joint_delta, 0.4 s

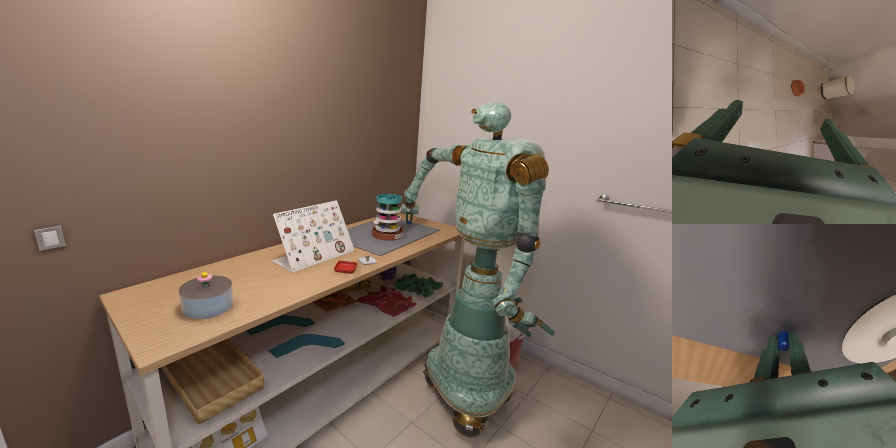R joints 4 88 -74 73 96 -27 109, 109 -708 894, -9 -24 -97, 95 -30 -1, 15. L joints -14 -5 20 45 -4 -91 53, -77 325 689, -75 26 -60, -18 80 57, 110. Torso joints 506. Base. Camera 1065 1472 1621, -19 -93 -30, -98 20 0

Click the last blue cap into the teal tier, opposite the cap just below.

R525619532640464484393485 B500500500
